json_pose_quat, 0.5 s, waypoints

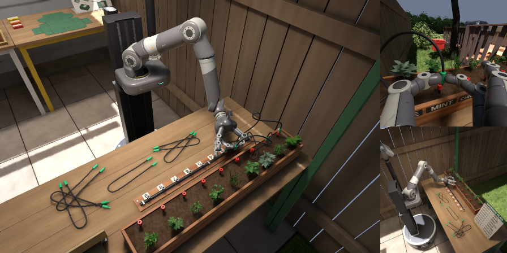R 753 193 1006, 96 -25 -12, -25 -97 3, 4, tips 0 -16 158, 30 95 176, 0 11 160, -30 95 176. Base. Camera 1258 -405 1873, -59 39 -70, 52 85 4
{"arm": {"position": [0.753, 0.193, 1.006], "rotation": [0.096, 0.743, -0.085, 0.657], "gripper": 0.004, "thumb": [0.000, -0.016, 0.158], "index": [0.030, 0.095, 0.176], "middle": [0.000, 0.011, 0.160], "ring": [-0.030, 0.095, 0.176]}, "base": [0.000, 0.000, 0.000]}

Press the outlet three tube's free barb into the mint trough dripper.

{"arm": {"position": [0.783, 0.188, 0.986], "rotation": [0.097, 0.720, -0.078, 0.683], "gripper": 0.000, "thumb": [0.000, -0.001, 0.148], "middle": [0.000, -0.014, 0.142], "ring": [-0.030, 0.094, 0.177]}}
